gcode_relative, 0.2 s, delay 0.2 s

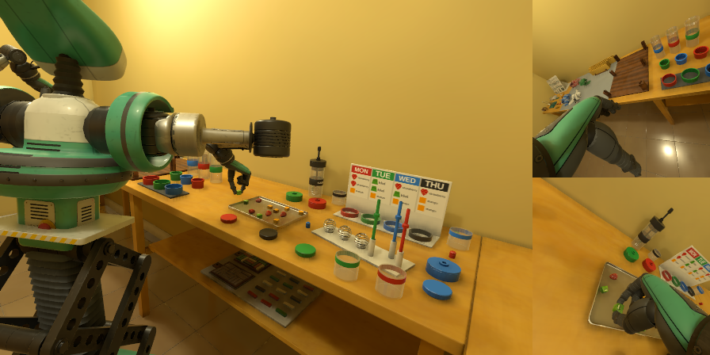R 426 -346 80, 0 0 -100, 67 -74 0, 4, tips 15 34 124, 16 61 125, 6 44 67, -10 40 59, -21 39 53. L 378 382 340, 0 0 -100, -100 0 0, 96, tips 15 12 123, 21 -106 124, 4 -106 125, -13 -107 122, -28 -104 102. Base. Camera -580 -591 408, 96 13 -25, 15 -99 5

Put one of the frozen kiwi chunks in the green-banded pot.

T1 G91 G1 X-30.1 Y-30.4 Z1.1 A-0.4 B0.0 C-7.3 S0.0
T1 M100 (middle) 0.1 0.1 -1.9
T1 M100 (little) -0.4 1.0 -0.4
